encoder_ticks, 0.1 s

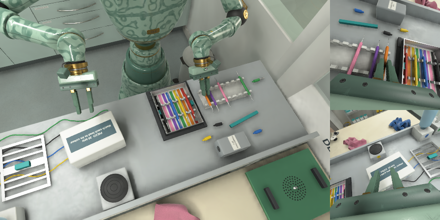R joints 61 74 -63 130 60 -83 -86, 496 -347 1078, 73 -12 -67, -16 -99 0, 30. L joints 36 31 -59 117 37 -102 -84, 485 130 931, 68 0 -74, 2 -100 1, 8. Torso joints 389. Base. Camera 872 -238 1760, -39 19 -90, 32 94 6
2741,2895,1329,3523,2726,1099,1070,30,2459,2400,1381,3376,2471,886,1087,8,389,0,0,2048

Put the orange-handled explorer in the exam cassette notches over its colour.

2741,2896,1329,3523,2726,1100,1070,30,2478,2337,1389,3372,2502,804,1109,0,389,0,0,2048
